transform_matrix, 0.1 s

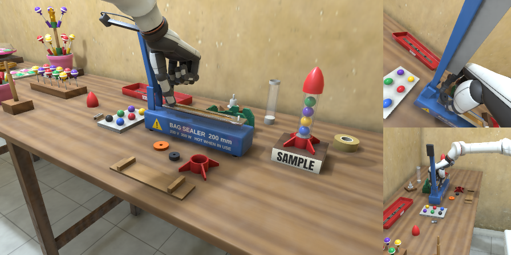R 653 -196 106, 0 0 -100, 100 -5 0, 1, tips 3 49 176, 40 79 178, 10 64 99, -14 59 88, -30 58 80. Base. Camera 59 -600 344, 79 45 -42, 49 -87 0
matrix: 0.050 0.999 0.000 0.653 0.999 -0.050 -0.004 -0.196 -0.004 0.000 -1.000 0.106; gripper: 0.001; thumb: 0.003 0.049 0.176; index: 0.040 0.079 0.178; middle: 0.010 0.064 0.099; ring: -0.014 0.059 0.088; little: -0.030 0.058 0.080
base: 0.000 0.000 0.000

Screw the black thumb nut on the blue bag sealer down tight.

matrix: 0.051 0.999 0.000 0.653 0.999 -0.051 -0.004 -0.196 -0.004 0.001 -1.000 0.106; gripper: 0.000; thumb: 0.015 0.063 0.174; index: 0.032 0.064 0.173; middle: 0.010 0.064 0.098
